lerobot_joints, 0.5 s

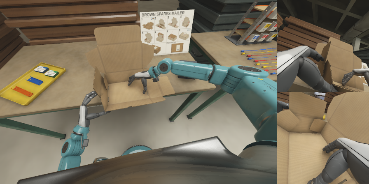R joints 73 40 -84 92 92 -38 2, 502 -67 838, -25 32 -91, 70 71 6, 96, tips 16 -9 122, 21 104 125, 4 107 125. L joints -21 4 0 117 126 -27 -63, 408 131 888, 56 -82 -16, -74 -40 -54, 96, tips 15 12 123, 20 -94 126, 4 -106 126. Torso joints 267. Base. Head -10 56. Camera 152 -14 1310, 55 -10 -83, -18 -98 0
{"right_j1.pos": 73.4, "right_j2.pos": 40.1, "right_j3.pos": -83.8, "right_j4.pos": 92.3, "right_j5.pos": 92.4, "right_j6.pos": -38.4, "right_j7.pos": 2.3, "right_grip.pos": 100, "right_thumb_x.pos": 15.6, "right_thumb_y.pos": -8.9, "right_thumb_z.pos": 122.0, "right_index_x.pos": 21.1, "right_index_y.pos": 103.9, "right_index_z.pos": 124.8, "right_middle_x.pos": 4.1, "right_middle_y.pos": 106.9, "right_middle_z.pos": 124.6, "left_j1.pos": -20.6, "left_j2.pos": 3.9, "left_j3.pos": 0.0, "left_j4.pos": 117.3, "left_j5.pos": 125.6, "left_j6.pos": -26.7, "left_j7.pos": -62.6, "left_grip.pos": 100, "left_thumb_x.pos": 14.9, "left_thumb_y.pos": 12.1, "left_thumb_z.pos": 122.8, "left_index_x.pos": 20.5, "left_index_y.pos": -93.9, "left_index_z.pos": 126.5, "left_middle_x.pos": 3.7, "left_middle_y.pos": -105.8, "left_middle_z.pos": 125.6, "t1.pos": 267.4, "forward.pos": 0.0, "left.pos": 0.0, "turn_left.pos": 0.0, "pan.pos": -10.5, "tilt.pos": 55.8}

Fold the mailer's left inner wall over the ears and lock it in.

{"right_j1.pos": 71.7, "right_j2.pos": 40.4, "right_j3.pos": -84.2, "right_j4.pos": 92.3, "right_j5.pos": 92.0, "right_j6.pos": -36.6, "right_j7.pos": 1.4, "right_grip.pos": 88, "right_thumb_x.pos": 12.1, "right_thumb_y.pos": -6.8, "right_thumb_z.pos": 122.6, "right_index_x.pos": 21.1, "right_index_y.pos": 105.4, "right_index_z.pos": 124.3, "right_middle_x.pos": 3.2, "right_middle_y.pos": 101.3, "right_middle_z.pos": 126.1, "left_j1.pos": -11.5, "left_j2.pos": 12.5, "left_j3.pos": -4.9, "left_j4.pos": 115.8, "left_j5.pos": 126.7, "left_j6.pos": -22.1, "left_j7.pos": -59.3, "left_grip.pos": 100, "left_thumb_x.pos": 14.8, "left_thumb_y.pos": 12.1, "left_thumb_z.pos": 122.8, "left_index_x.pos": 21.0, "left_index_y.pos": -94.2, "left_index_z.pos": 127.0, "left_middle_x.pos": 3.9, "left_middle_y.pos": -105.6, "left_middle_z.pos": 125.2, "t1.pos": 266.6, "forward.pos": 0.1, "left.pos": 0.1, "turn_left.pos": 0.0, "pan.pos": -10.5, "tilt.pos": 55.8}
